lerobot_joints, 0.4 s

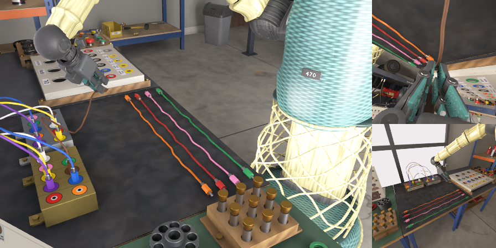R joints 138 35 9 92 -45 -94 -3, 630 -504 111, -64 -17 -75, 26 -97 0, 8. Torso joints 473. Base. Camera 1183 324 531, -66 -56 -51, -65 76 0
{"j1.pos": 138.1, "j2.pos": 34.9, "j3.pos": 9.3, "j4.pos": 91.9, "j5.pos": -44.7, "j6.pos": -93.9, "j7.pos": -2.9, "grip.pos": 7, "t1.pos": 473.1, "forward.pos": 0.0, "left.pos": 0.0, "turn_left.pos": 0.0}

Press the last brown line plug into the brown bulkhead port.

{"j1.pos": 147.0, "j2.pos": 39.2, "j3.pos": 9.3, "j4.pos": 91.0, "j5.pos": -43.3, "j6.pos": -87.7, "j7.pos": 0.7, "grip.pos": 0, "t1.pos": 472.6, "forward.pos": 0.0, "left.pos": 0.0, "turn_left.pos": 0.0}
